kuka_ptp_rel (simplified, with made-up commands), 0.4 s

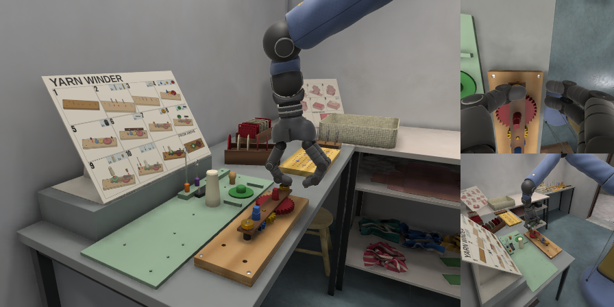R joints -5 120 -22 108 -65 24 -68, 444 -758 66, -19 2 -98, -98 11 19, 31, tips 0 -30 160, 15 23 160, -15 24 160. Torso joints 569. Base. Camera 320 -13 373, 38 -88 -29, -92 -39 0

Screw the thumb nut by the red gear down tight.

PTP_REL {A1 -3.88, A2 -0.04, A3 4.60, A4 -0.92, A5 -0.47, A6 0.48, A7 1.31}
GRIP(28.1)
SET_thumb({thumb_x 0.0, thumb_y 2.9, thumb_z -1.2})
